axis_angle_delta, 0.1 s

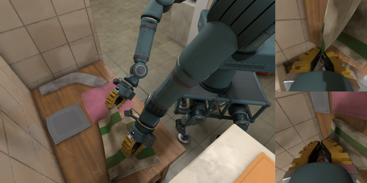R 559 385 669, 50 75 -42, -38 -24 -89, 0. L 444 561 666, 40 58 -71, -62 -40 -68, 1. Camera 366 764 1231, 12 -64 -76, -99 -16 -3

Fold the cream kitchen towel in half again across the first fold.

right position: -1.9 -1.3 -2.1; rotation: -0.43 0.87 0.24 4.2; gripper: 0.0
left position: -2.0 -1.3 -2.0; rotation: 0.79 -0.57 0.24 2.1; gripper: 0.1
